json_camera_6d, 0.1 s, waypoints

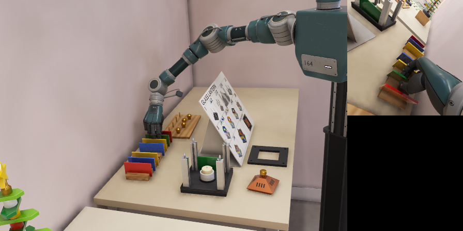R -65 93 1599, 8 93 36, -25 37 -90, 14, tips 15 32 124, 23 61 125, 7 62 126, -10 40 66, -22 39 59. Base. Camera 714, -9 -93 -36
{"arm": {"position": [-0.065, 0.093, 1.599], "rotation": [0.965, 0.012, -0.260, -0.246, 0.366, -0.897], "gripper": 0.014, "thumb": [0.015, 0.032, 0.124], "index": [0.023, 0.061, 0.125], "middle": [0.007, 0.062, 0.126], "ring": [-0.010, 0.040, 0.066], "little": [-0.022, 0.039, 0.059]}, "base": [0.000, 0.000, 0.000]}

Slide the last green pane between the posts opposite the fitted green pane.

{"arm": {"position": [-0.065, 0.092, 1.599], "rotation": [0.966, 0.015, -0.260, -0.247, 0.369, -0.896], "gripper": 0.007, "thumb": [0.015, 0.037, 0.124], "index": [0.023, 0.057, 0.126], "middle": [0.007, 0.056, 0.126], "ring": [-0.010, 0.041, 0.066], "little": [-0.021, 0.039, 0.060]}, "base": [0.000, 0.000, 0.000]}
